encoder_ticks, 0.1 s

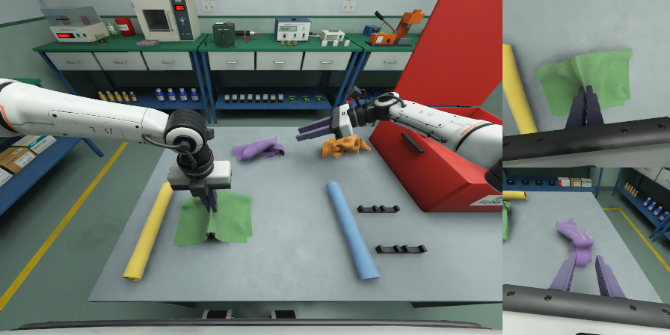R joints 82 39 -94 49 -33 59 -82, 668 -190 911, 28 77 -57, 94 -35 0, 39. L joints 104 32 -111 115 -85 73 82, 385 110 867, 0 0 -100, 3 -100 0, 3. Torso joints 332. Base. Head 0 48. Camera 149 0 1299, 67 0 -74, 0 -100 0
2978,2490,978,2604,1672,2716,1119,39,3231,2411,780,3357,1084,2874,2982,3,332,0,0,2048,2047,2595

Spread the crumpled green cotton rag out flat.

2978,2490,978,2603,1672,2717,1119,39,3247,2415,797,3358,1108,2887,2976,0,332,0,0,2048,2046,2595
